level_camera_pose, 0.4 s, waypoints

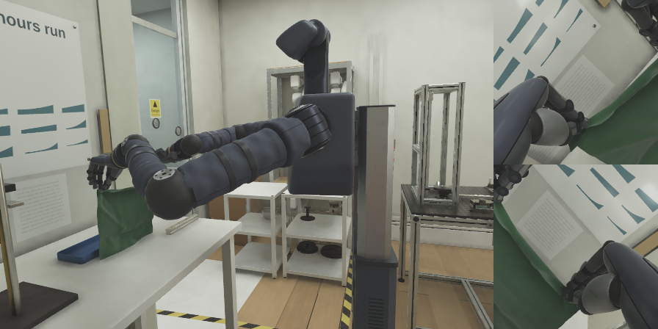R -372 202 1119, -46 86 21, -87 -48 10, 0, tips 14 39 125, 18 51 125, 4 47 126, -13 47 121, -27 49 109. L -442 187 963, -45 87 21, 64 48 -60, 0, tips 13 -46 123, 23 -44 124, 5 -48 127, -13 -47 122, -27 -49 109. Base. Camera 421, -1 14 99, 100 4 0
R407551530454586521413452510000t500500500i500500500m500500500r500500500l500500500 L390547491455587521564548440000t500500500i500500500m500500500r500500500l500500500 B500500500

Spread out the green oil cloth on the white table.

Rt504523490i502486494m501493496l500501500 Lt504481491i496508496m500508496
